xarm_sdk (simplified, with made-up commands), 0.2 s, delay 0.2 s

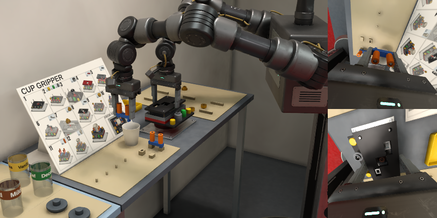R 534 -22 98, 0 0 -100, 88 -47 0, 89. L 662 219 150, 0 0 -100, 88 -47 0, 55. Base. Camera 455 1579 728, 5 -92 -38, -100 -5 0
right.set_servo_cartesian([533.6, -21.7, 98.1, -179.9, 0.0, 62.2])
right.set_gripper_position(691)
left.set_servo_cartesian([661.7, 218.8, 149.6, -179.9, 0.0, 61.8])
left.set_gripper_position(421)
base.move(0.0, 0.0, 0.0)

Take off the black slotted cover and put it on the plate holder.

right.set_servo_cartesian([524.9, -54.2, 132.6, -180.0, 0.0, 62.2])
right.set_gripper_position(632)
left.set_servo_cartesian([661.4, 218.7, 150.1, -180.0, 0.0, 61.8])
left.set_gripper_position(375)
